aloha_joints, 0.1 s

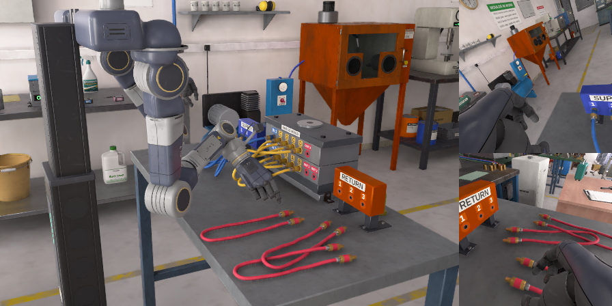R joints -4 4 -31 100 -46 -103 128, 426 -172 917, 50 -3 -87, -6 -100 0, 20, tips 15 23 125, 15 71 126, 6 43 74, -10 40 66, -21 40 59. L joints -5 34 65 116 5 -83 -24, 448 471 1087, 42 1 -91, -72 -61 -34, 19, tips 15 -23 124, 15 -71 126, 7 -44 74, -10 -41 66, -22 -39 59. Torso joints 680. Base. Camera -255 -1199 1445, 44 84 -31, 89 -46 0
[-0.094, 0.598, 1.130, 2.024, 0.091, -1.457, -0.428, 0.20, 0.015, -0.023, 0.124, 0.015, -0.071, 0.126, 0.007, -0.044, 0.074, -0.010, -0.041, 0.066, -0.022, -0.039, 0.059, -0.067, 0.062, -0.550, 1.751, -0.800, -1.802, 2.236, 0.20, 0.015, 0.023, 0.125, 0.015, 0.071, 0.126, 0.006, 0.043, 0.074, -0.010, 0.040, 0.066, -0.021, 0.040, 0.059, 0.680, 0.000, 0.000, 0.000]

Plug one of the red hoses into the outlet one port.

[-0.094, 0.598, 1.130, 2.024, 0.090, -1.457, -0.427, 0.20, 0.015, -0.023, 0.124, 0.015, -0.071, 0.126, 0.007, -0.044, 0.075, -0.010, -0.041, 0.066, -0.022, -0.039, 0.060, -0.058, 0.075, -0.539, 1.722, -0.782, -1.787, 2.239, 0.20, 0.014, 0.023, 0.124, 0.015, 0.071, 0.126, 0.006, 0.043, 0.074, -0.010, 0.040, 0.066, -0.021, 0.040, 0.059, 0.680, 0.000, 0.000, 0.000]
